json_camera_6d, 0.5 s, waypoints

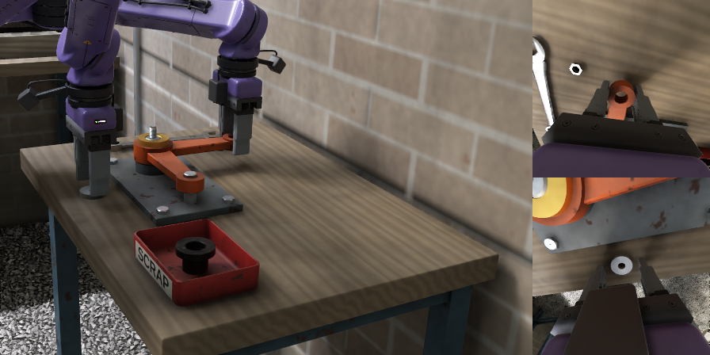R -268 3 1152, -6 93 36, 49 34 -80, 60. L -56 -60 1305, -6 93 36, 50 34 -80, 42. Base. Camera 450, 5 -93 -35
{"right": {"position": [-0.268, 0.003, 1.152], "rotation": [0.868, -0.131, 0.479, 0.494, 0.336, -0.802], "gripper": 0.060}, "left": {"position": [-0.056, -0.060, 1.305], "rotation": [0.866, -0.131, 0.482, 0.496, 0.337, -0.800], "gripper": 0.042}, "base": [0.000, 0.000, 0.000]}

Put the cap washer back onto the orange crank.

{"right": {"position": [-0.269, 0.013, 1.155], "rotation": [0.868, -0.132, 0.478, 0.493, 0.337, -0.802], "gripper": 0.060}, "left": {"position": [-0.056, -0.059, 1.306], "rotation": [0.868, -0.135, 0.477, 0.493, 0.333, -0.804], "gripper": 0.031}, "base": [0.000, 0.000, 0.000]}
